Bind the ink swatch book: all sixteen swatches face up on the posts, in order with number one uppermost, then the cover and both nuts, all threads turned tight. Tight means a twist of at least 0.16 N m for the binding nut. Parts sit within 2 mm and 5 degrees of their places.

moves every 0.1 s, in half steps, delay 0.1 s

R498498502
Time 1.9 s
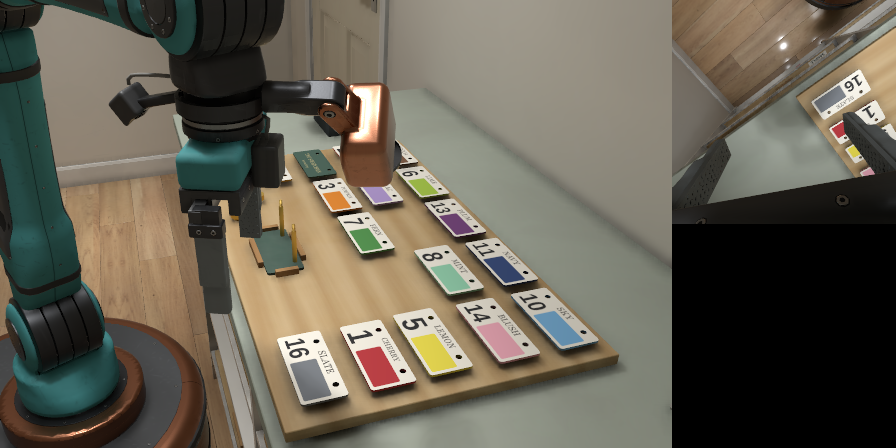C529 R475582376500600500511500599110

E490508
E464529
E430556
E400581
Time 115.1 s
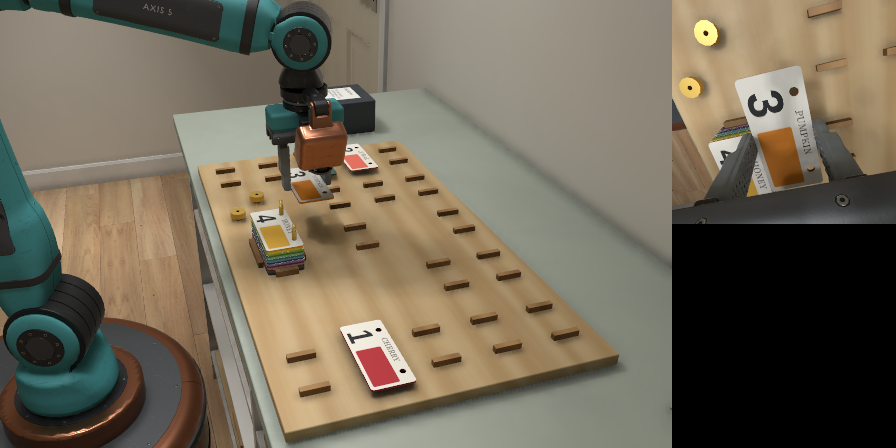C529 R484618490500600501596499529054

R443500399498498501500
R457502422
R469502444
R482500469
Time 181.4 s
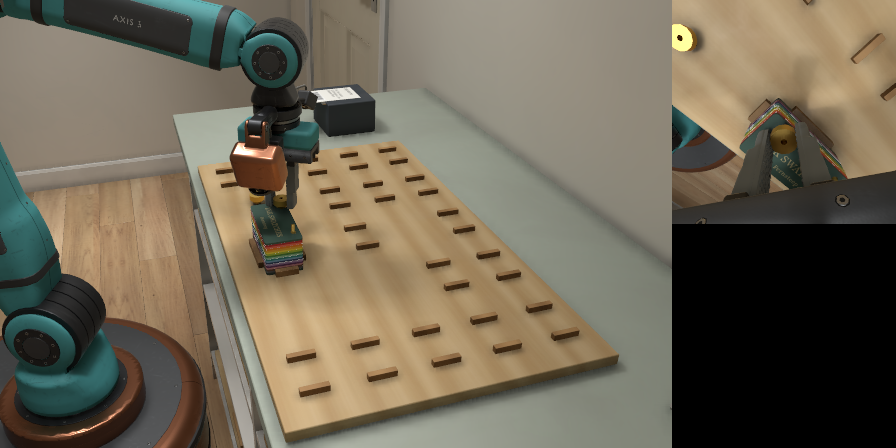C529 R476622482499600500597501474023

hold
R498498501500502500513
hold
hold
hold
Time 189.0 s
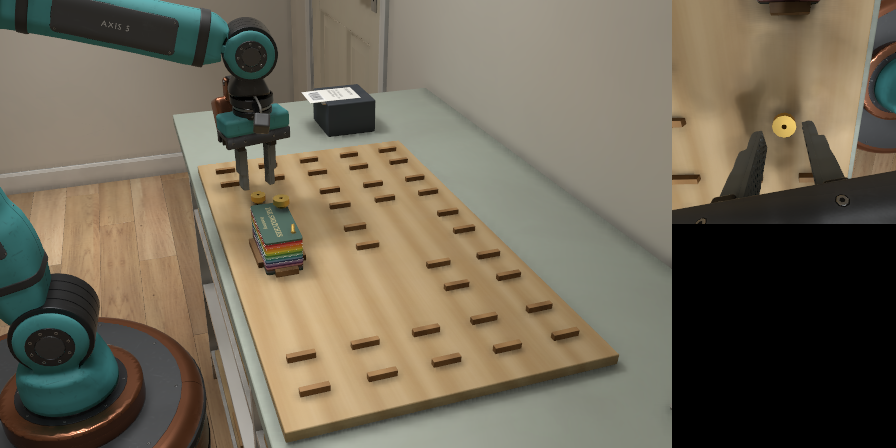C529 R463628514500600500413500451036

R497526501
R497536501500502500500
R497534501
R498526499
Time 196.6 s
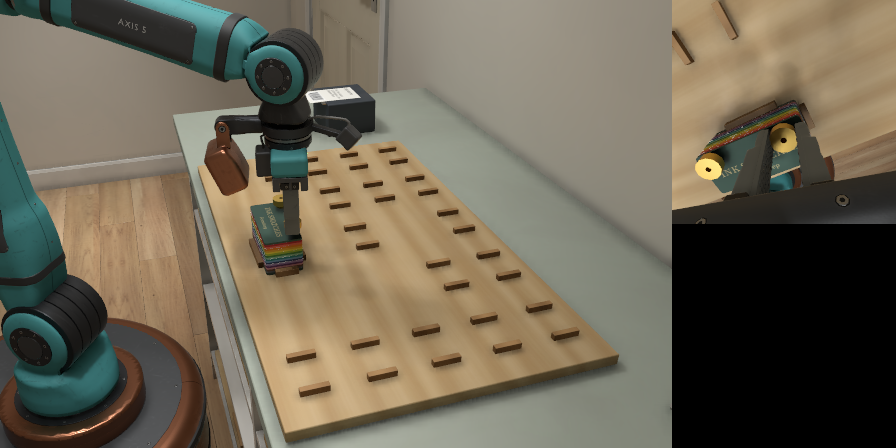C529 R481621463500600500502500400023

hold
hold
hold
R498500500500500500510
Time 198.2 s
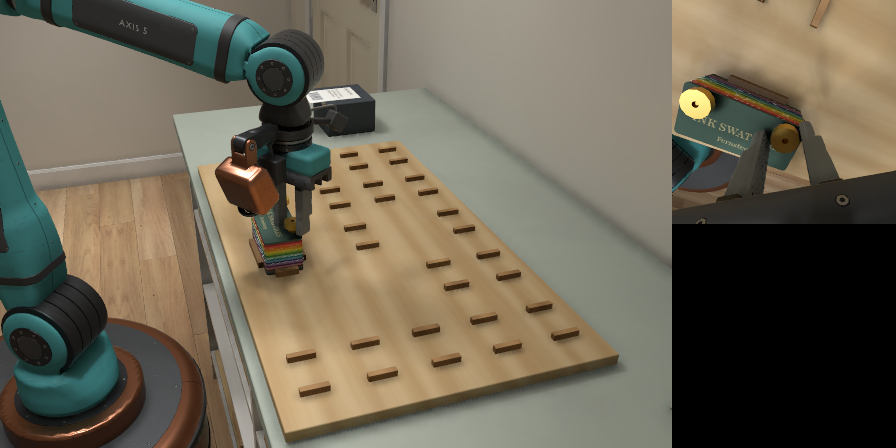C529 R481621463500600500585500448031

R500496500500360500500
R498496500500360500500
R498498500500358498500
R498498500500358498500
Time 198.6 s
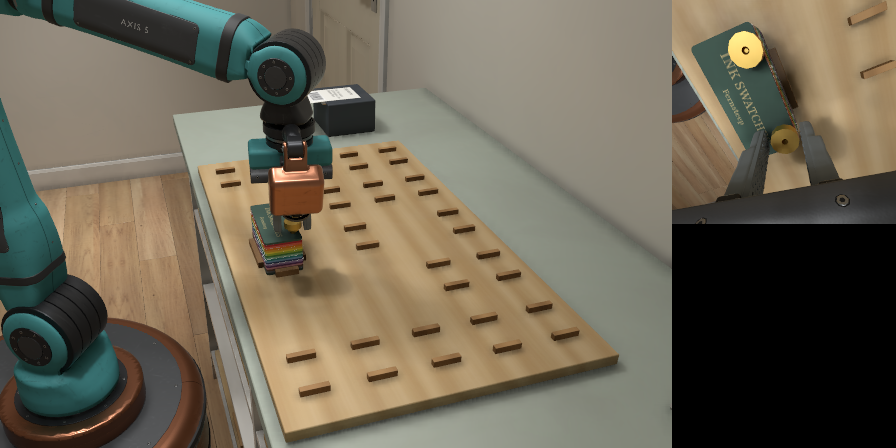C529 R481621463499600500597501524031

R498498499501360498500
R498498499500360500500
R499498501500360500500
R498498501500360500500
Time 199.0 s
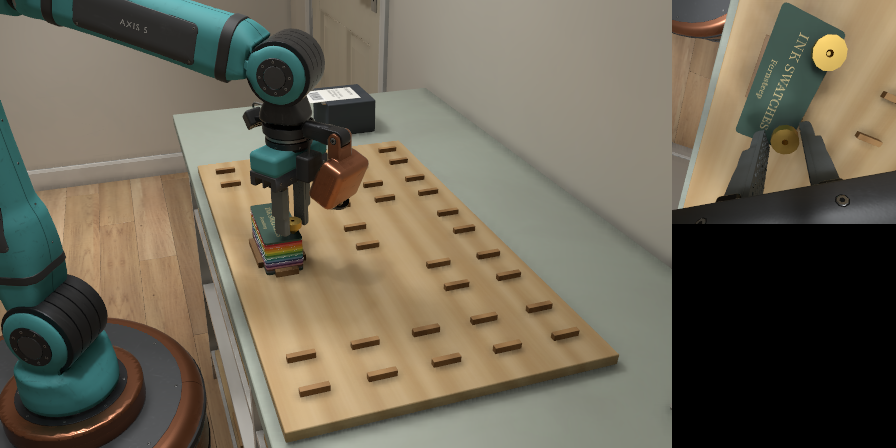C529 R481621463500600500543500590031

R498498501500360500500
R498498501500358500500
R498498500500358500500
R498498500502358500500
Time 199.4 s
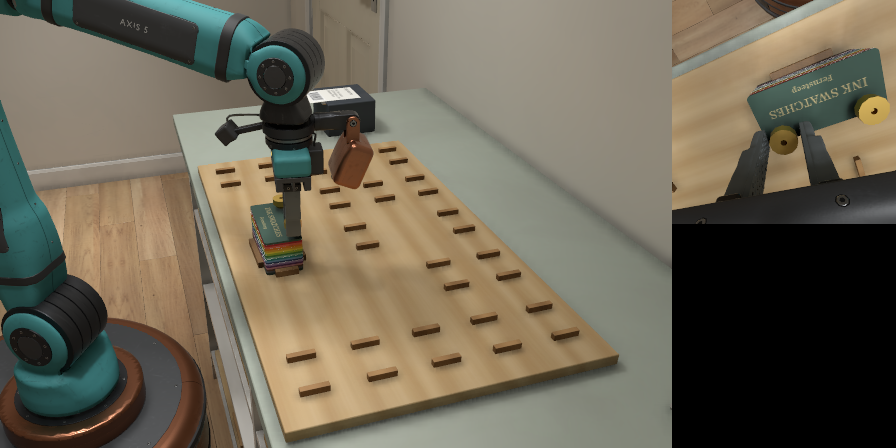C529 R481621463500600499467501594031

R498498499502360501500
R500498500500360500500
R500498500500360500500
R498496501500360500500
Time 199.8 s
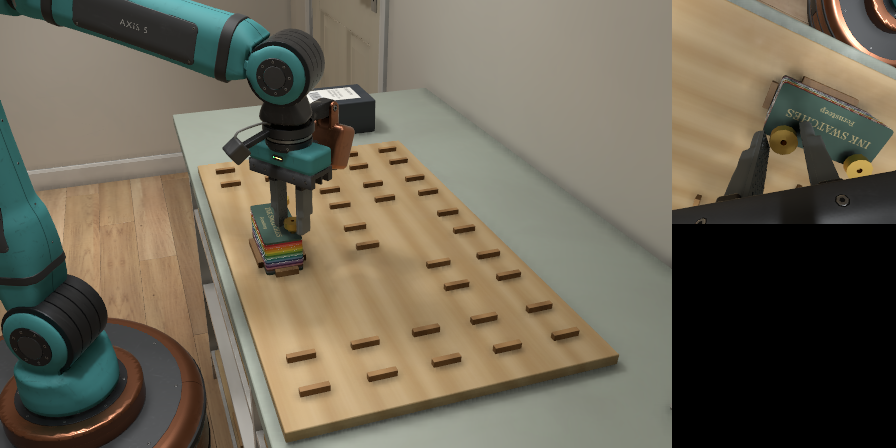C529 R481621463500600500415500552031

R498496501500360500500
R498498501500358500500
R500498500500358500500
R500498500500372500500
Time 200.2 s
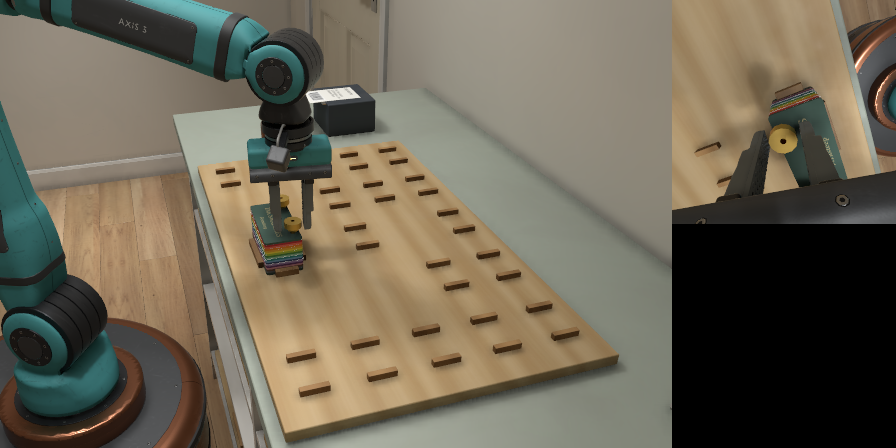C529 R481621463501600500406500467031

R500498500500412500500
R497498501500454500500
R497498500
R497498500500496500480
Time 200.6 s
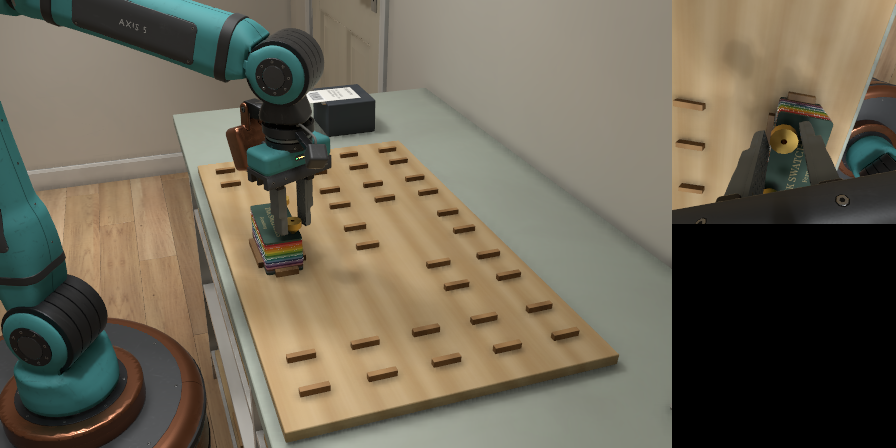C529 R481621463501600500425500434031

hold
hold
hold
R499498501500514500500
R499498501500552500500
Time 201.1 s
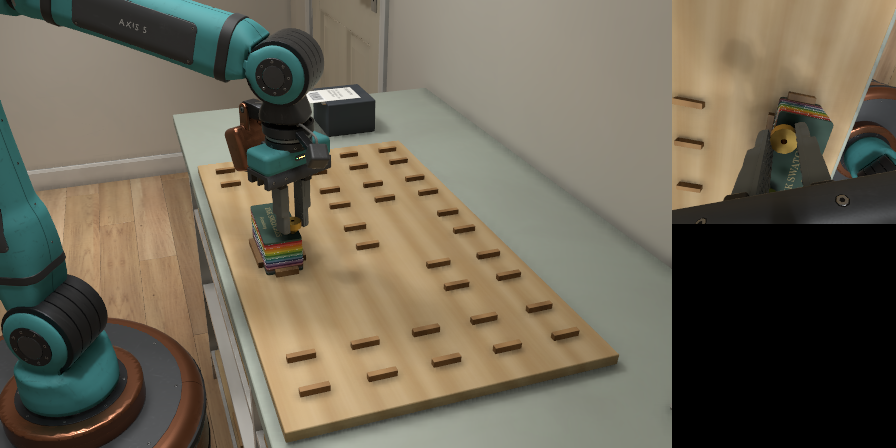C529 R481621463500600500425500433023

R499498502500594500500
R497498500500624500500
R497498501500638500500
R498498499500640500500
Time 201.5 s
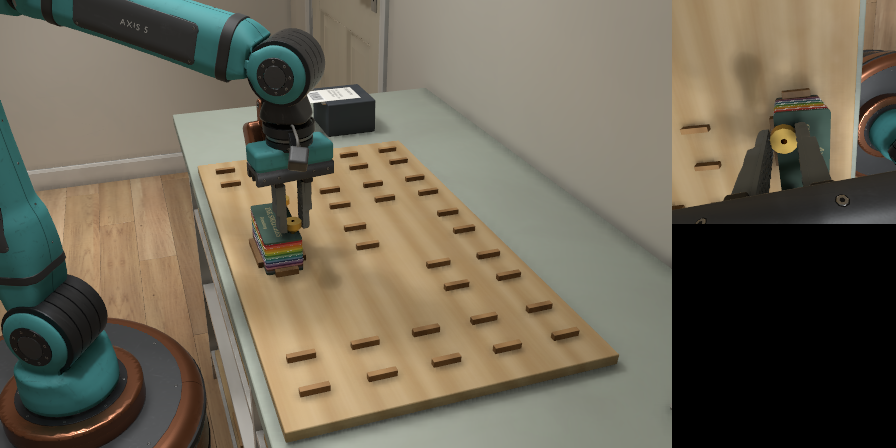C529 R481621463500600500403500477023

R498498500500642500500
R498498500500642500500
R498498501500642500500
R498498501500642500500
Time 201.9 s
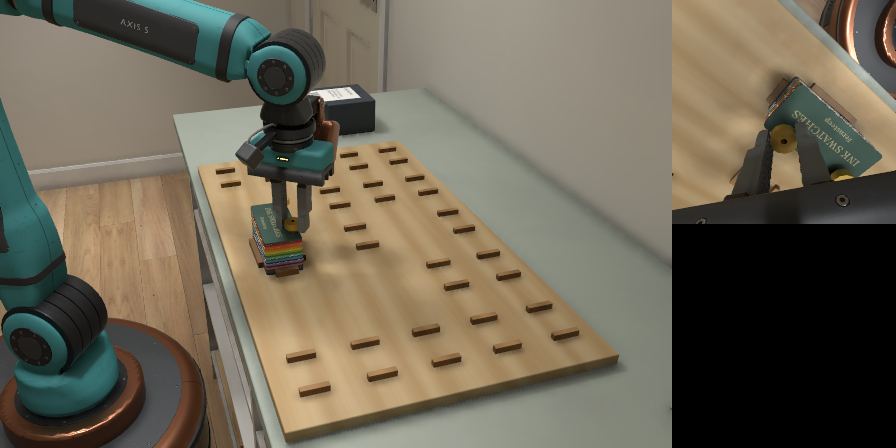C529 R481621463500600500410500544023

R497498500500642500500
R497498500500642500500
R497498501500642500500
R497498501500642500500
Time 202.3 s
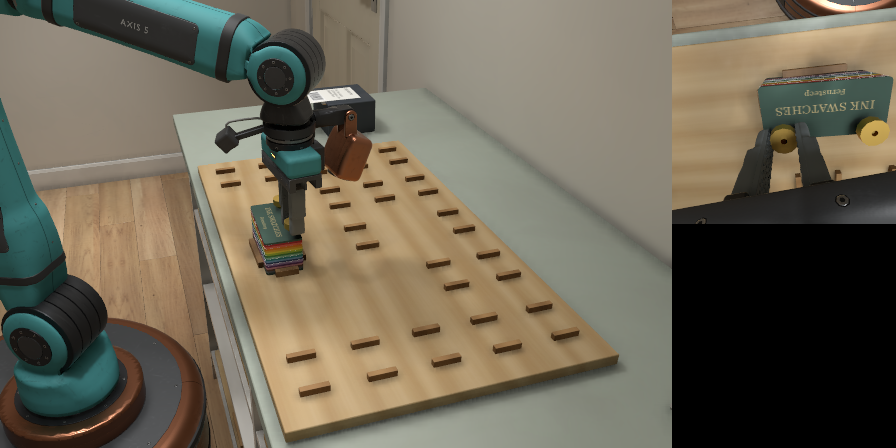C529 R481621463500600500478500598023

R498498500500642502500
R498498500500642502500
R498498501500642500500
R498498501498642501500
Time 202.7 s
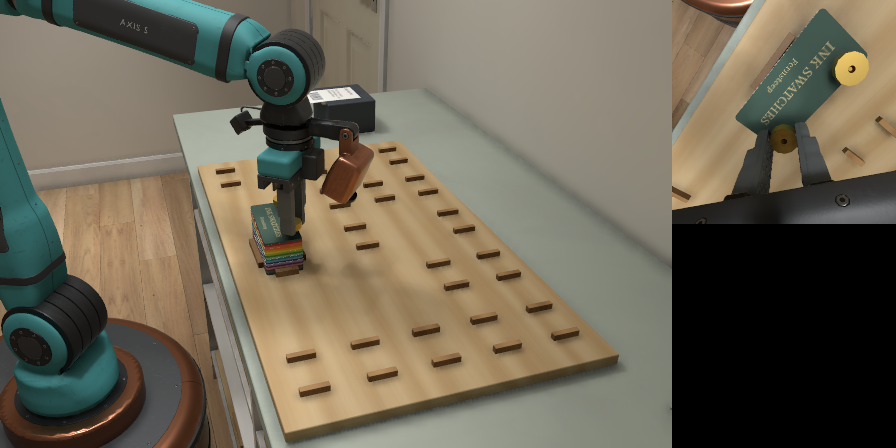C529 R481621463500600500545500589023

R498498501498642501500
R497498500499642502500
R497498501500642500500
R497498501500642500500
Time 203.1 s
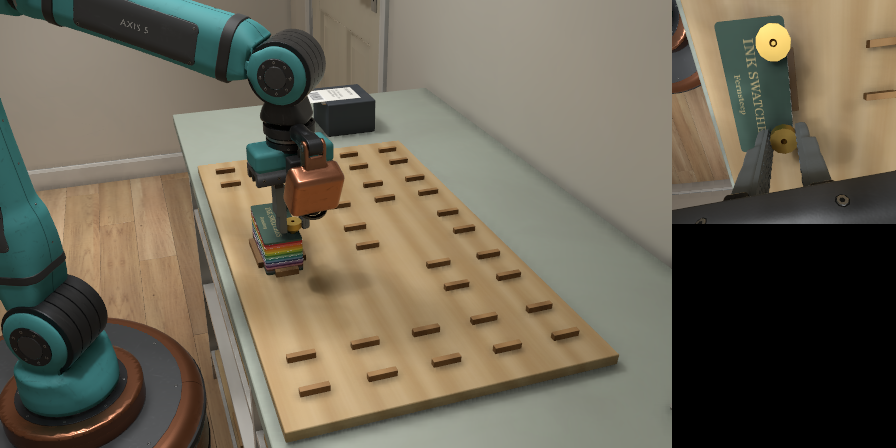C529 R481621463500600500595500530023

R498500500500642500500
R498500500500642502500
R498500501501642502500
R498500501501642502500
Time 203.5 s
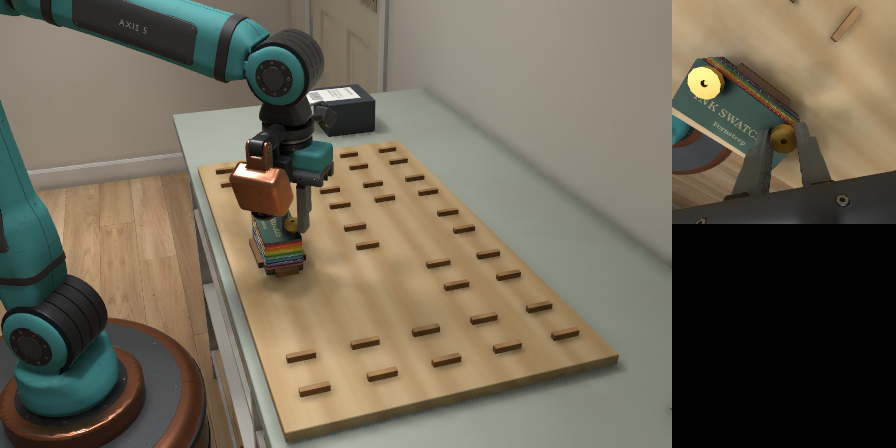C529 R481621463500600500589500454023

R498500501500642500500
R497500500500642500500
R497500501500628500500
R498500501502590501500
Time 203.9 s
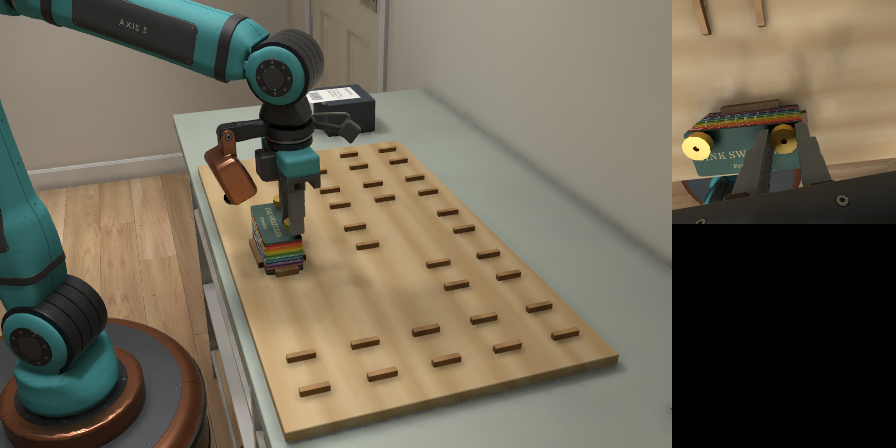C529 R481621463501600500520500402023

hold
hold
hold
hold
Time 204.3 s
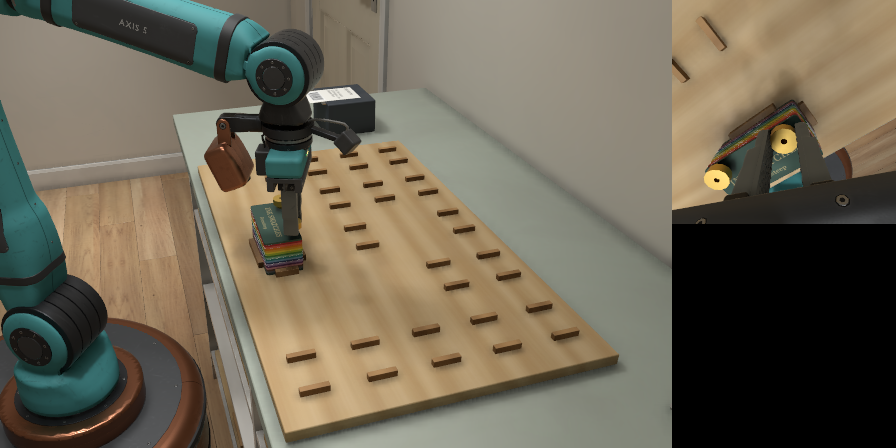C529 R481621463501600500490500400023

R498500500500500500510
R498500500500500500508
hold
hold
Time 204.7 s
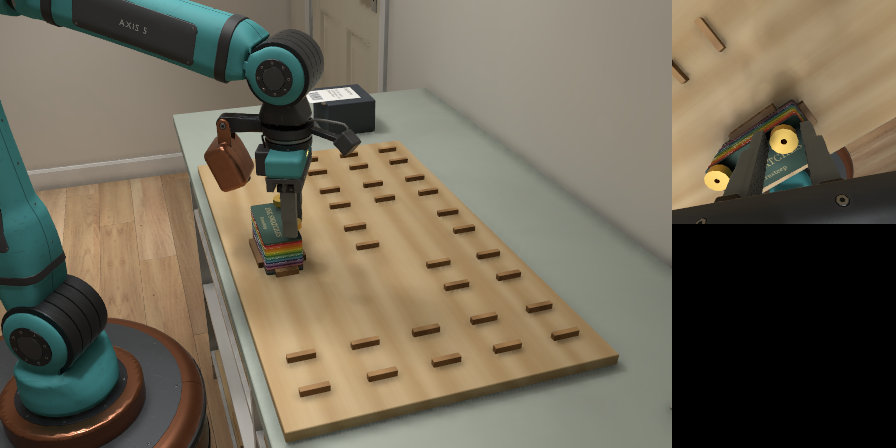C529 R481622463501600500490500401031

R498496500500498500500
R498496500500468500500
R498496500500426500500
R498498500500388500500
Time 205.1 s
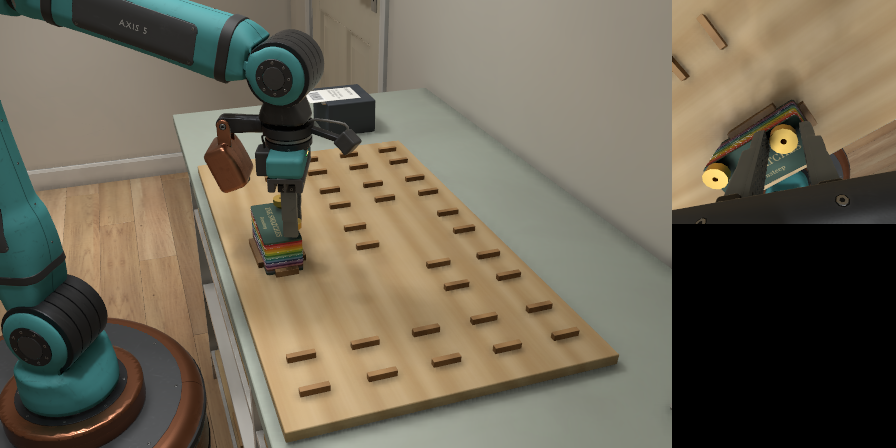C529 R481621463500600500497500400031

R498498502500368500500
R498498502500360500500
R497498501500358500500
R499498502500358500500
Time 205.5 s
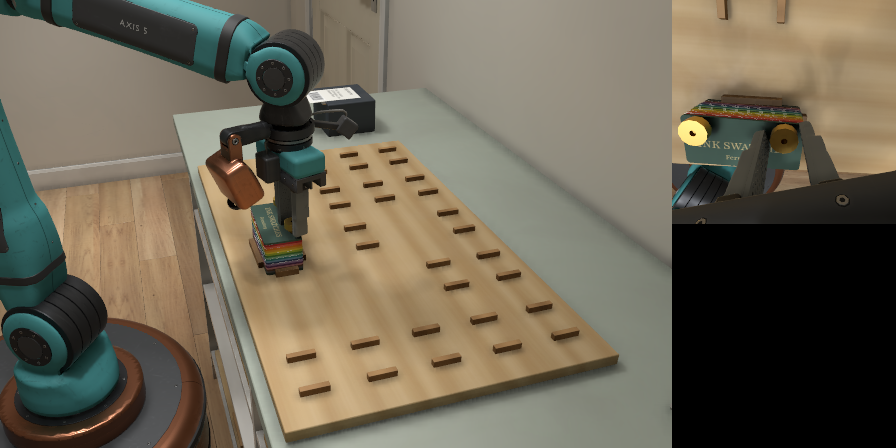C529 R481621463500600500571500430031

R499498501500360500500
R498498501500360500500
R497498499500360500500
R498498500500360498500
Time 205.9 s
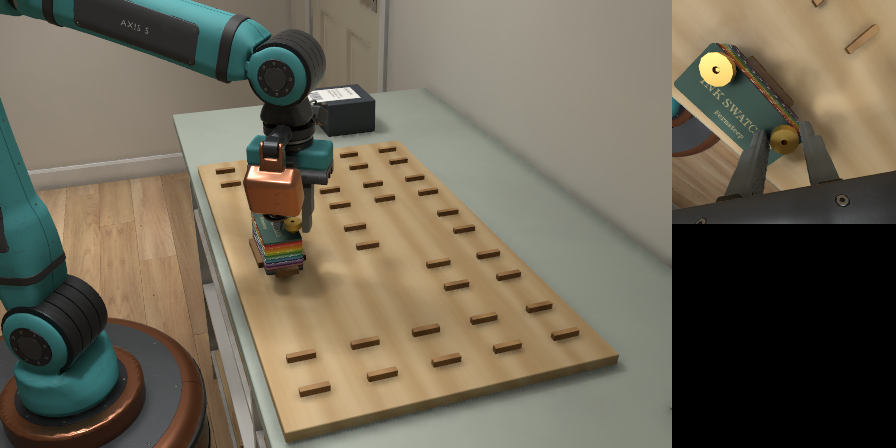C529 R481621463499600500600501490031

R498498500500358498500
R498496500500358498500
R498496499500358500500
R497496501500360500500
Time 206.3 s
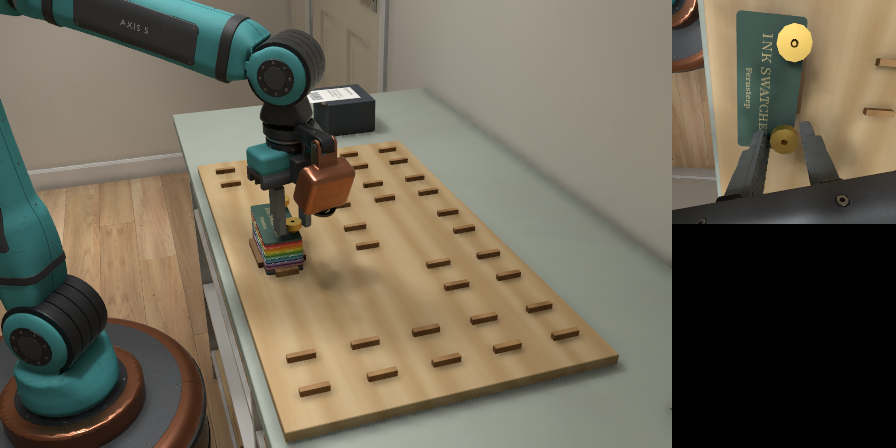C529 R481621463500600500577500564031

R499498501500360500500
R498498501500360500500
R498498501500360500500
R498498500500360500500
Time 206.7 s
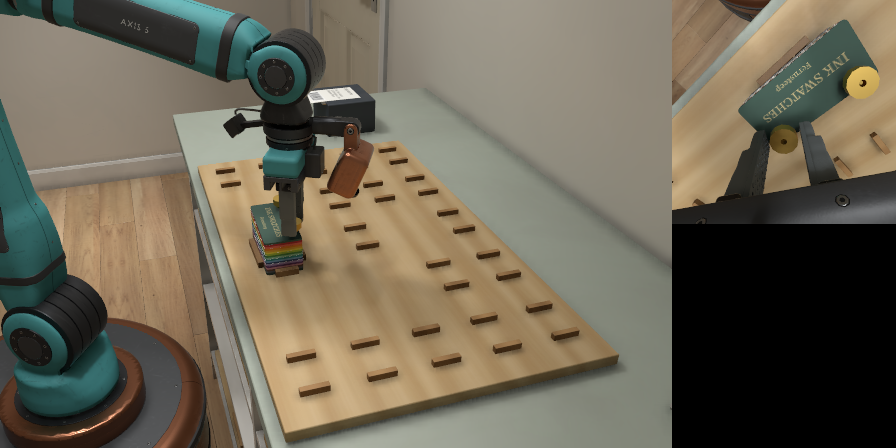C529 R481621463499600500509501600031

R498498500502360500500
R498498500502358500500
R498498499502358501500
R498498499500358500500
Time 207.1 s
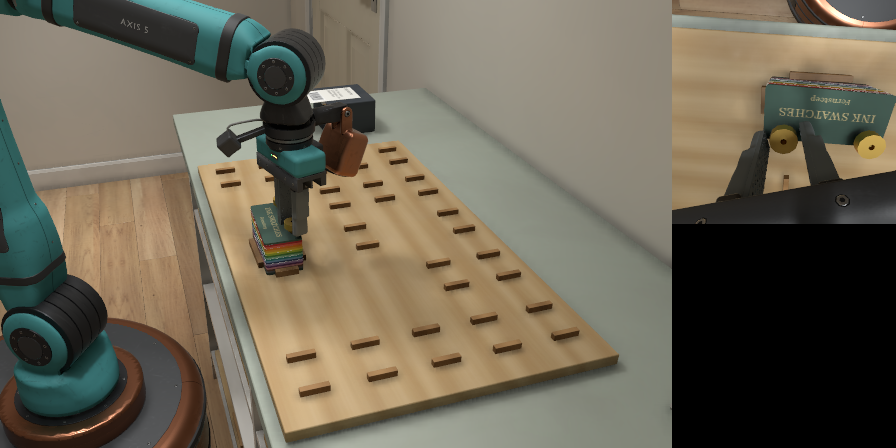C529 R481621463500600500436500577031

R499498501500360500500
R498498501500360500500
R498498501500360500500
R498498500500360500500
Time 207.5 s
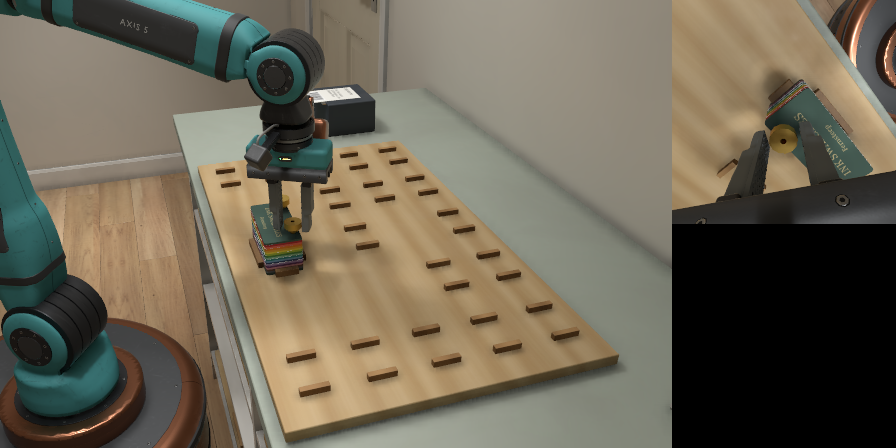C529 R481621463500600499400500510031

R498498500500360500500
R500498500500390500500
R500498500500432500500
hold
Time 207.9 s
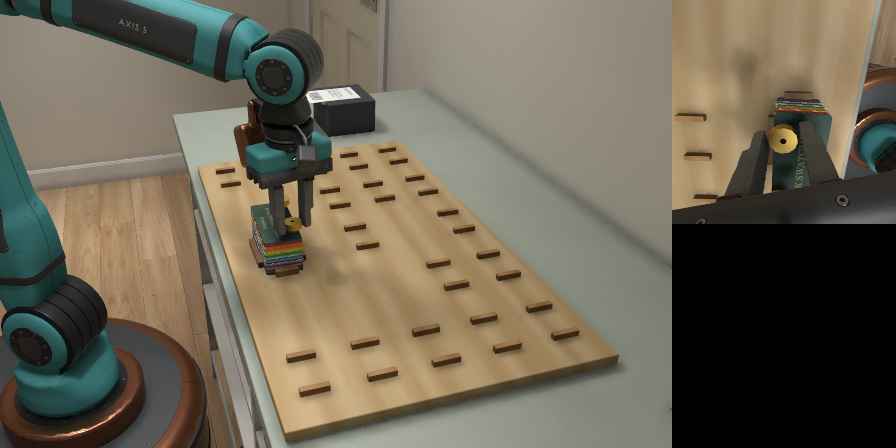C529 R481621463500600500421500439031

R497496500500492500480
hold
hold
hold
R497498500500502500500
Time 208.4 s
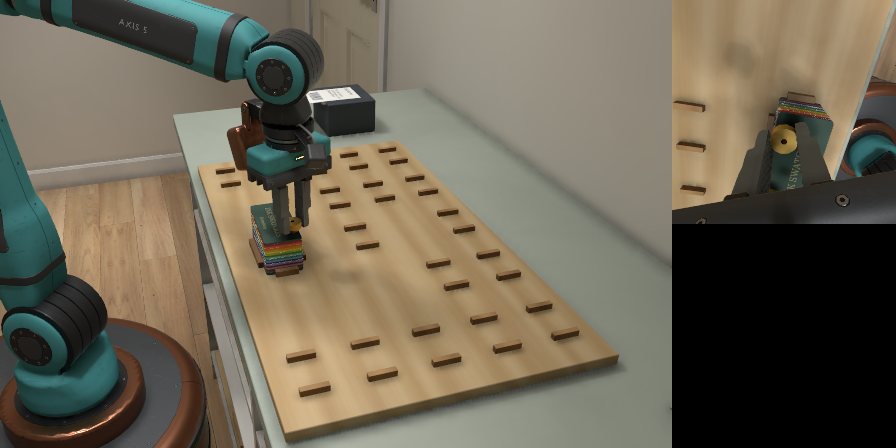C529 R481621463501600500423500436023

R499498502500532500500
R499498502502574501500
R497498500502612501500
R497498501500632500500
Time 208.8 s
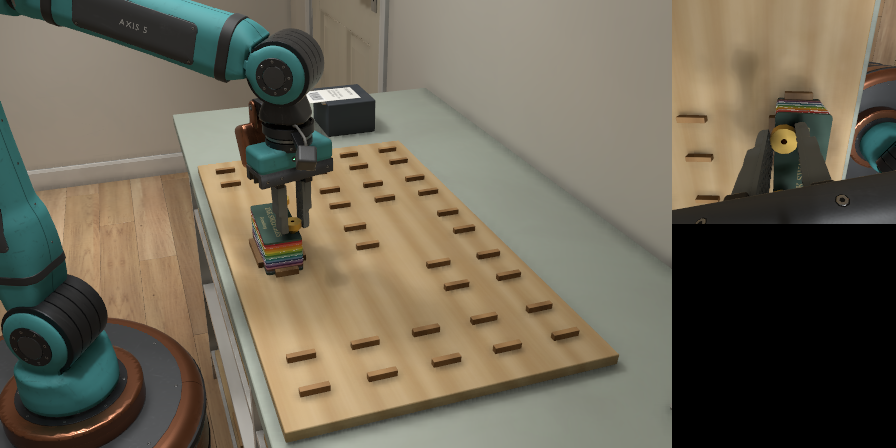C529 R481621463500600500411500455023

R497498501500638500500
R498498502500640500500
R498498500500640500500
R498498500500640500500
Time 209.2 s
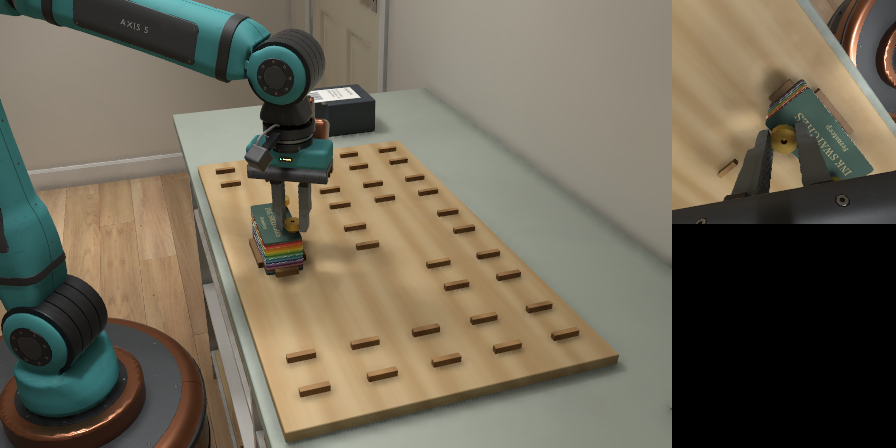C529 R481621463500600500408500538023

R498498501500640500500
R498498501500642500500
R497498500500642500500
R497498501500642500500
